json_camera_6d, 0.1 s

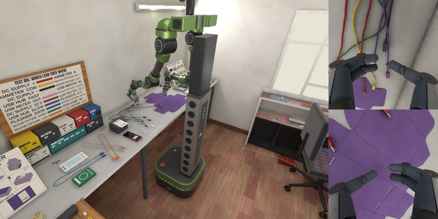R 1 -172 2051, -24 72 65, -13 -69 71, 23, tips 0 -21 129, 12 20 130, -12 20 130. L -335 -93 1950, 5 85 53, -82 -27 51, 21, tips 0 19 130, 12 -18 130, -12 -18 131. Base. Camera 1757, 2 -86 -50
{"right": {"position": [0.001, -0.172, 2.051], "rotation": [-0.964, -0.085, -0.254, -0.127, -0.687, 0.715], "gripper": 0.023, "thumb": [0.000, -0.021, 0.129], "index": [0.012, 0.020, 0.130], "middle": [-0.012, 0.020, 0.130]}, "left": {"position": [-0.335, -0.093, 1.950], "rotation": [-0.571, 0.461, -0.679, -0.819, -0.270, 0.506], "gripper": 0.021, "thumb": [0.000, 0.019, 0.130], "index": [0.012, -0.018, 0.130], "middle": [-0.012, -0.018, 0.131]}, "base": [0.000, 0.000, 0.000]}

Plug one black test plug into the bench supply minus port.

{"right": {"position": [0.000, -0.172, 2.051], "rotation": [-0.964, -0.085, -0.254, -0.127, -0.688, 0.714], "gripper": 0.023, "thumb": [0.000, -0.021, 0.129], "index": [0.012, 0.019, 0.130], "middle": [-0.012, 0.020, 0.131]}, "left": {"position": [-0.339, -0.080, 1.949], "rotation": [-0.582, 0.457, -0.673, -0.812, -0.274, 0.515], "gripper": 0.021, "thumb": [0.000, 0.019, 0.130], "index": [0.012, -0.019, 0.130], "middle": [-0.012, -0.019, 0.130]}, "base": [0.000, 0.000, 0.000]}
